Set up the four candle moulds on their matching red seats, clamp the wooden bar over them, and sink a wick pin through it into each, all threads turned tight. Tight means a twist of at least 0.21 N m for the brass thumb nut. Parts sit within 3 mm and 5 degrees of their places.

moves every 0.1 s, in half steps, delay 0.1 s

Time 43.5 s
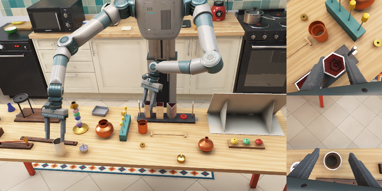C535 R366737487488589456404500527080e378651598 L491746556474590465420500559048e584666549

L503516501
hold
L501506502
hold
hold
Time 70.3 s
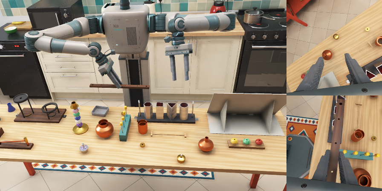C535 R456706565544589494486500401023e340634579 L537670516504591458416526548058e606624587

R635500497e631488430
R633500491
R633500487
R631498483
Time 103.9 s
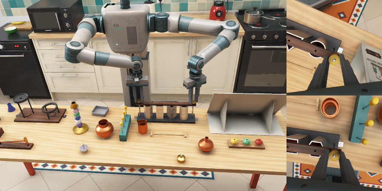C535 R479734561500600500402500522027e398644558 L562733551500600500595500531029e621646608

R497500499500630500500 L498502501500630500500
R497500499500592500500 L498502501500592500500
R497500499500542500511 L498502501500542500510
R497500499500474500500 L498502501500474500509
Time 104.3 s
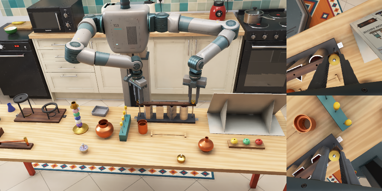C535 R479734561500600500446500584028e398645558 L562733551500600500589500454029e621645608

R496500502500420500500 L498502501500420500500
R497500503500388500500 L499500503500386500500
R498500505500376500500 L500500504500376500500e500498500
R500502504500372500500 L499500503500372500500
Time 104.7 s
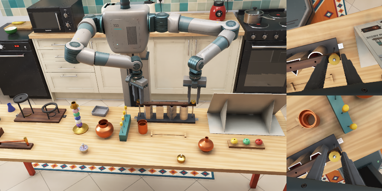C535 R479734560500600500420500560038e398644558 L562734551500600500599500489038e621646608

R499502503500372500500 L497500503500372500500
R498502501500372500500e506486499 L498500501500372500500
R498502501499372498500 L498500501500372500500
R499500503499372498500 L499500503500372500500
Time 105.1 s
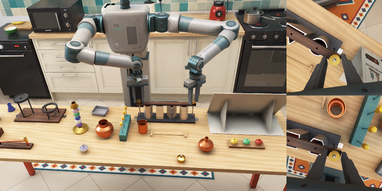C535 R479734560500600500401500487038e398643558 L562733551500600500579500561038e621646608

R497500503499372498500 L497500503500372500500e499498498
R499500503498372501500 L497500503499372498500
R499502503498372501500 L498500501499372498500
R499502503500372500500e504486500 L498500501500374500500
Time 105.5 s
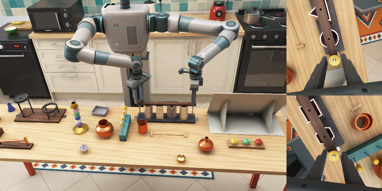C535 R479734560500600500439500421038e398642558 L562733551500600500513500599038e621646609

R498502501500372500500 L498500501500374500500e499498498
R498500501500372500500 L499500503500372500500
R497500503500372500500 L499502503499372498500
R497502503500374500500 L499502503499372498500
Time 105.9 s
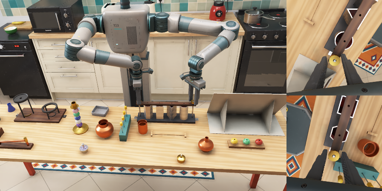C535 R479734560500600500512500401038e399640558 L562733551500600500440499580038e621646609

R499502503500374500500 L499500503499372498500e498498496
R498502501500372500500 L498500501498372501500
R498500501500372500500 L498500501498372501500
R499500503500372500500 L499500503500372500500
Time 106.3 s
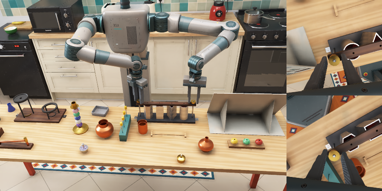C535 R479734560500600500584500445038e399640558 L562733551500600500400500505038e621647609

R499500503500372500500 L497500503500372500500e497496495
R499502503500372500500 L497502503500372500500
R498502501500372500500e504486500 L498500501500374500500
R499502503500372500500 L498500501500374500500
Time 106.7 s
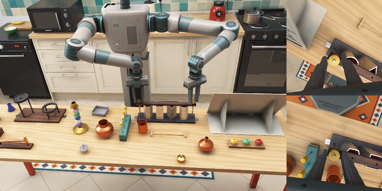C535 R479734560500600501598500520038e399640558 L562733551500600500425500434038e621647609

R499500503500372500500 L499500503500372500500
R497500503500372500500 L499500503500372500500
R496500502500380500500 L499500503502380499500
R498500501499416498500 L499500503502416499500
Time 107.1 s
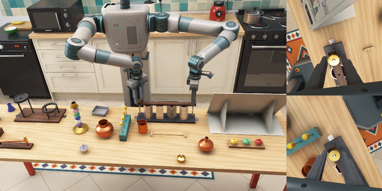C535 R479734560500600501556500583038e399639558 L562733551500600500493500400038e621648609

R499502503499458498462 L498502501499458498462
L499502503499488498500
R498502501498500501500
L498502501500502500500
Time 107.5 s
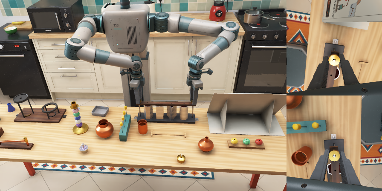C535 R479734561500600501532499595028e399639558 L562733551500600500520500402029e621648609

hold
R498502501500502500500
hold
hold
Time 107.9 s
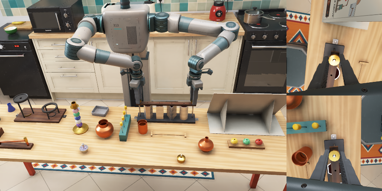C535 R479734561500600501533499595028e399639558 L562733551500600500519500402029e621648609

R498502501500546500500 L498502501500548500500e501488497
R498502501500592500500e504492500 L498502501500594500500
R498502501500626500500 L498502501500626500500
R498502501500634500500 L498502501500634500500
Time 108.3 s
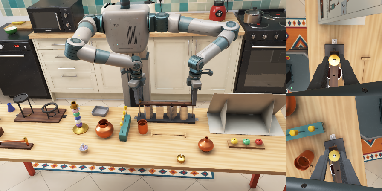C535 R479734561500600501562499579028e399639558 L562733551500600500486500401029e621646608

R498502501500636500500 L498502501500636500500
R498502501500636500500e500498500 L498502501500636500500
R498502501500636500500 L498502501500636500500
R498502501500636500500 L498502501500636500500
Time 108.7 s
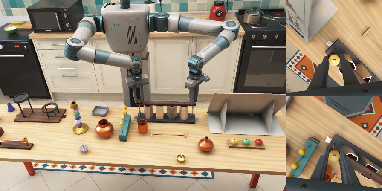C535 R479734560500600500600500508028e399640558 L562733551500600500418500443029e621646609

R498502501500638500500e498496501 L498502501500636500500
R498502501500638500500 L498502501500636500500e499502498
R498502501500638500500 L498502501500638500500
R498502501500636500500 L498502501500638500500
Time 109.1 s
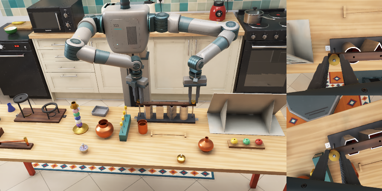C535 R479734560500600500573500432028e399640558 L562733551500600500402500522029e621647609

R498502501500636500500 L498502501500636500500
R498502501500636500500 L498502501500636500500e498494496
R498502501500636500500 L498502501500636500500
R498502501500638500500 L498502501500638500500
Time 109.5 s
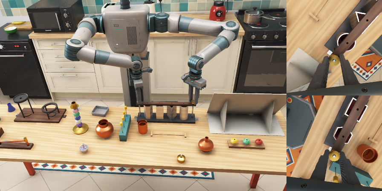C535 R479734561500600500510500400028e399641558 L562733551500600500442500581029e621647609

R498502501500638500500e500498500 L498502501500638500500
R498502501500638500500 L498502501500636500500
R498502501500636500500 L498502501500636500500
R498502501500636500500 L498502501500636500500
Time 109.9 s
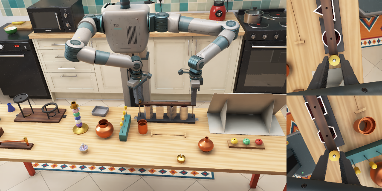C535 R479734561500600500433500426028e398642558 L562733551500600500521500598029e621646609

R498502501500636500500 L498502501500636500500e500492496
R498502501498636501500e502496499 L498502501500636500500
R498502501498636501500 L498502501500638500500
R498502501500638500500 L498502501500638500500
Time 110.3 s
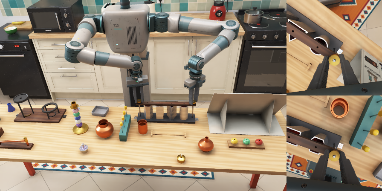C535 R479734560500600500400500499027e398644558 L562734551500600500586500551029e621645609

R498502501500638500500 L498502501500638500500
R498502501500630500500 L498502501500630500500
R498502501500592500500 L498502501500592500500
R498502501500540500511 L498502501500540500510
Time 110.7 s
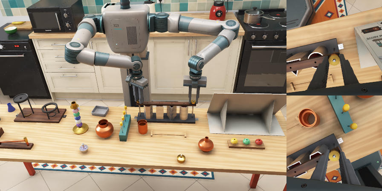C535 R479734560500600500438500578027e397646558 L562734551500600501593500463029e621645608

R498502501500472500500e506484499 L498502501500470500509
R498502501500414500500 L498502501500414500500
R499500503498380501500 L499500503499380498500e499498498
R500500504500366500500 L497500503499368498500
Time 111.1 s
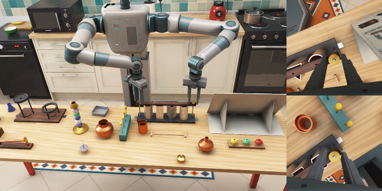C535 R479734560500600500430500571038e398644558 L562734551500600501596500473038e621646608

R498500505500364500500 L497500503500364500500
R497502503500364500500 L499500503500364500500
R498502501500364500500 L499500503500362500500e499496498
R498502501500364500500 L499500503500362500500
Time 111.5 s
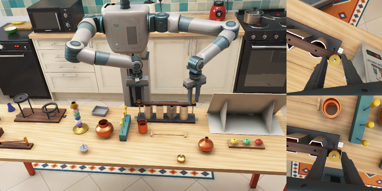C535 R479734560499600500401499488038e398643558 L562734551500600501580500560038e621646608

R499500503499364498500 L498500501500364500500
R499500503499362498500 L498500501500364500500
R499500503500362500500e504484500 L498502501499364498500
R498502501500364500500 L499502503499364498500e498498496
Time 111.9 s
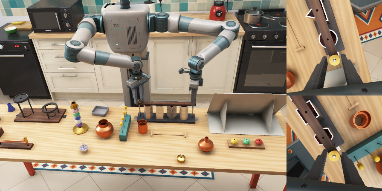C535 R479734560500600500434500425038e398642558 L562734551500600501520500598038e621646609

R499502503500364500500 L499500503499364498500
R499502503500364500500 L498500501498364501500
R497502503500364500500 L496500502498362501500
R498500501500364500500 L497500503500362500500e499498498
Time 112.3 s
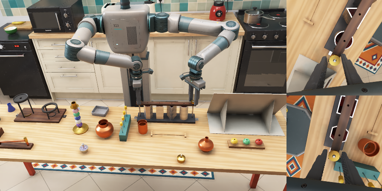C535 R479734560500600500511500401038e399641558 L562734551500600500441500581038e621646609

R498500501500364500500 L499500503500364500500
R498502501500362500500 L499502503500364500500
R499502503500362500500e504488500 L499502503500364500500
R499502503500364500500 L499500503500364500500
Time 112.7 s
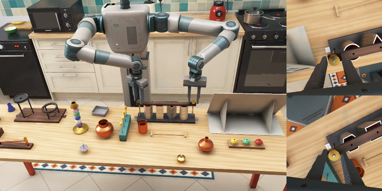C535 R479734560500600500587500450038e399640558 L562734551500600500400500500038e621647609

R499500503500364500500 L498500501499364498500
R499500503500364500500 L498500501499364498500e497498493
R499500503500364500500 L496502502500364500500
R498500501500364500500 L498500501500362500500
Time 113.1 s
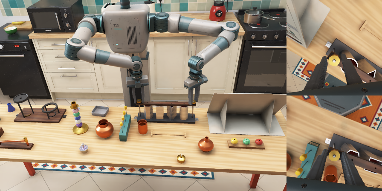C535 R479734560500600501595500530038e399640558 L562734551500600500432500427038e621647609

R499502503500362500500e504488500 L499500503500362500500
R497502503500370500500 L499500503500370500500
R497502503500410500500 L499500503500410500500
R496500502500456500462 L499500503500456500462
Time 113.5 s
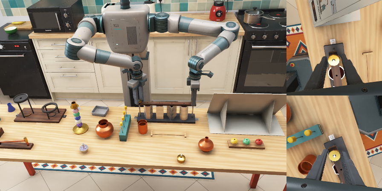C535 R479734560500600501552500585038e400639558 L562734551500600500498500400038e621648609

hold
R498500501499500498500 L498502501500500500500
hold
hold
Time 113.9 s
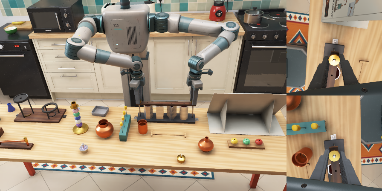C535 R479734561500600501535499594028e400639558 L562734551500600500517500401029e621648609

hold
hold
hold
R498500501500546500500 L498502501499548498500e501490497
R498500501500594500500 L498502501499594498500
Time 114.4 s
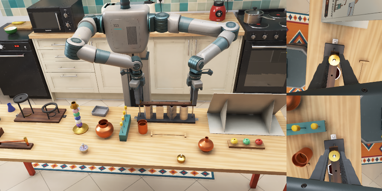C535 R479734561500600500541500591028e399639558 L562734551500600500510500400029e621648609

R498502501500626500500 L498502501500626500500
R498502501500634500500e500496500 L498502501500634500500
R498502501500636500500 L498502501500636500500
R498502501500636500500 L498502501500638500500
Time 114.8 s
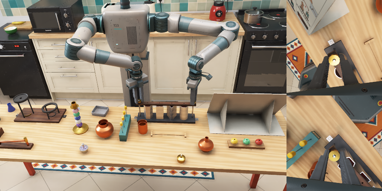C535 R479734561500600500589500545028e399640558 L562734551500600500445500416029e621647609

R498502501500636500500 L498502501500638500500
R498502501500636500500e500496500 L497502499500636500500
R498502501500638500500 L497502499500636500500
R498502501500638500500 L497502499498636501500
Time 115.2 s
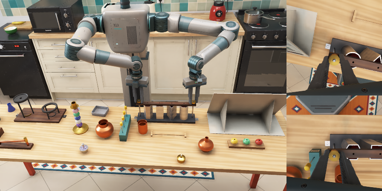C535 R479734561500600500594500465028e399640558 L562734551500600500401500484029e621647609

R498502501500636500500e500496500 L498502501501638502500e502490499
R498502501500636500500 L498502501500636500500
R498502501500636500500 L498502501501636502500
R498502501500638500500 L498502501501636502500
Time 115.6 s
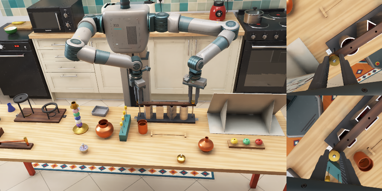C535 R479734561500600500537500407028e399641558 L562734551500600500422500562027e621646608

R498502501500638500500 L498502501501638502500
R498502501500636500500e500498500 L498502501500638500500
R498502501500636500500 L498502501500636500500
R498502501500636500500 L500502500500636500500
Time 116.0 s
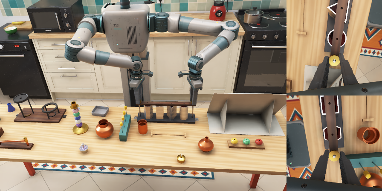C535 R479734561500600500456500410028e399642558 L562734551500600500493500600027e621646608

R498502501500638500500 L500502500500636500500
R498502501499638498500e498500501 L500502500500636500500e501492497
R498502501500636500500 L500502500500636500500
R498502501500636500500 L500502500500636500500
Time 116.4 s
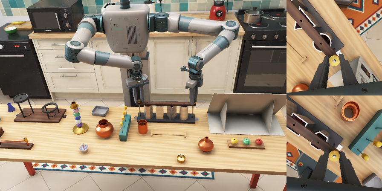C535 R479734561500600500402500482028e398643558 L562734551500600500576500565027e621646608

R498502501500636500500 L499502498500638500500
R498502501500638500500 L499502498500638500500
R498502501500638500500e500498500 L499502498500636500500e497492493
R498502501500630500500 L497502499500628500500
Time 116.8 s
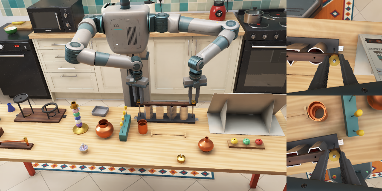C535 R479734561500600500420500560028e398645558 L562734551500600500599500488027e621646608

R498502501500592500500 L497502499500592500500
R498502501500542500510 L497502499500542500511
R498502501500474500500 L497502499500474500500
R498502501500420500500 L498502501500420500500
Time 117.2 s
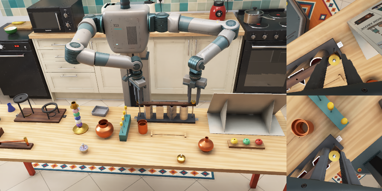C535 R479734560500600500445500583038e397645558 L562734551500600500590500456038e621645608

R499500503498386501500 L499500503500386500500
R499500503498374501500 L500500504500376500500
R499500503500372500500 L499500503500372500500e498496496
R499502503500372500500 L499500503500372500500
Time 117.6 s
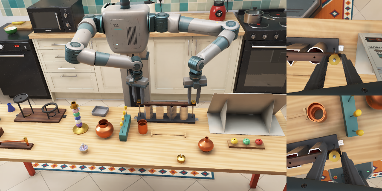C535 R479734560499600500404499526038e398644558 L562734551500600500597500525038e621646608

R497502503500372500500e502482499 L496500502500372500500
R497502503500372500500 L496500502500372500500
R499500503500372500500 L499500503500372500500
R499500503500372500500 L499500503500372500500
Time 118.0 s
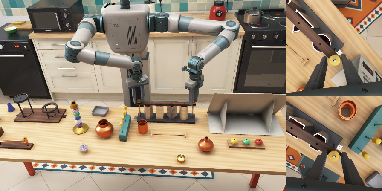C535 R479734560500600500413499451038e399643558 L562734551500600500551500586038e621646609

R498500501500372500500 L499500503500372500500
R498500501500372500500 L498502501499372498500e497498495
R498502501500372500500 L498502501499372498500
R499502503500372500500 L496500502500372500500
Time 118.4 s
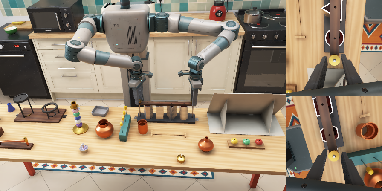C535 R479734560500600500463500407038e399642558 L562734551500600500485500599038e621646609

R499502503500372500500e500486500 L499500503500372500500
R499500503500372500500 L499500503500372500500e499498498
R499500503500372500500 L499500503500372500500
R499502503500372500500 L498500501500372500500
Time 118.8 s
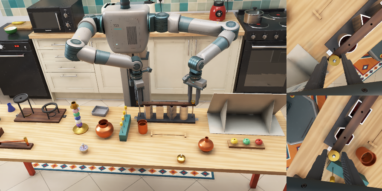C535 R479734560500600500548500412038e399640558 L562734551500600500415500552038e621647609

R497502503500372500500 L498502501499372498500
R497502503500370500500 L499502503499372498500
R499500503500370500500 L497500503499372498500e498498496
R498500501500372500500 L499500503500370500500
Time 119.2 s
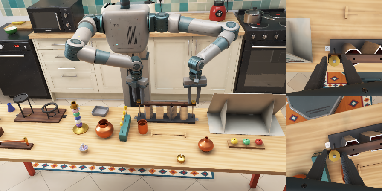C535 R479734561500600500596500472038e399640558 L562734551500600500403500477038e621647609

R498500501500372500500 L498500501500370500500
R498502501500372500500 L499500503500372500500
R499502503500372500500e504488500 L499500503500372500500e498496496
R499502503500372500500 L499500503499372498500
